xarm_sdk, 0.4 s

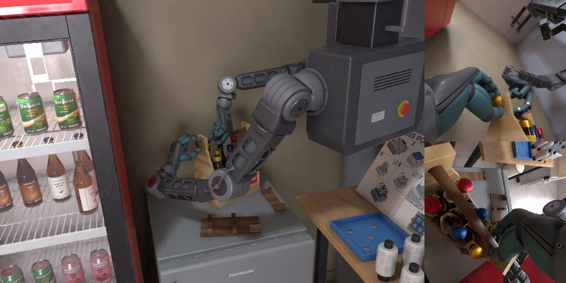R 519 207 268, 40 51 -76, -86 -7 -50, 12, tips 16 30 124, 24 57 125, 7 58 124, -10 43 56. L 516 283 266, 10 -99 1, -28 -3 -96, 24, tips 16 -28 124, 24 -66 125, 6 -67 125, -10 -42 56. Base. Camera -693 882 843, 81 -44 -39, -50 -86 -6
right.set_servo_cartesian([519.2, 207.4, 268.1, -146.9, 24.4, -70.2])
right.set_gripper_position(103)
right.move_thumb(15.6, 30.4, 124.0)
right.move_index(23.7, 56.7, 124.9)
right.move_middle(7.0, 57.5, 124.4)
right.move_ring(-9.9, 43.1, 56.1)
left.set_servo_cartesian([516.0, 283.2, 265.9, -89.7, -16.6, -174.3])
left.set_gripper_position(212)
left.move_thumb(16.0, -27.9, 123.9)
left.move_index(23.7, -66.5, 124.7)
left.move_middle(5.9, -67.3, 125.4)
left.move_ring(-9.9, -42.1, 55.9)
base.move(0.0, 0.0, 0.0)

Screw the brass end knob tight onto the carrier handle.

right.set_servo_cartesian([518.1, 207.9, 268.0, -147.0, 24.5, -70.3])
right.set_gripper_position(0)
right.move_thumb(17.4, 48.2, 119.3)
right.move_index(22.7, 52.6, 122.9)
right.move_middle(6.0, 48.2, 120.3)
right.move_ring(-9.9, 43.2, 56.1)
left.set_servo_cartesian([515.0, 285.7, 267.1, -90.0, -16.2, -174.4])
left.set_gripper_position(92)
left.move_thumb(14.8, -29.7, 123.5)
left.move_index(23.7, -65.5, 124.7)
left.move_middle(5.9, -65.7, 124.8)
left.move_ring(-9.9, -43.1, 55.9)
